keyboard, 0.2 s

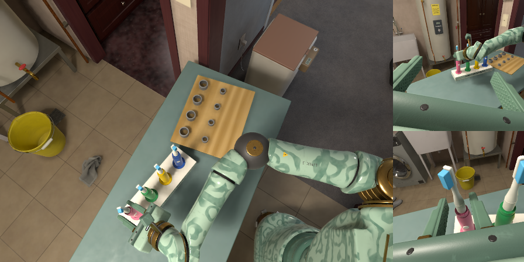R -217 750 49, -79 41 45, 49 0 87, 34. L 22 573 -332, -51 7 86, 84 28 47, 110. Base. Camera 1781, -3 93 36, 100 3 0

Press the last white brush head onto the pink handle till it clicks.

R> x34
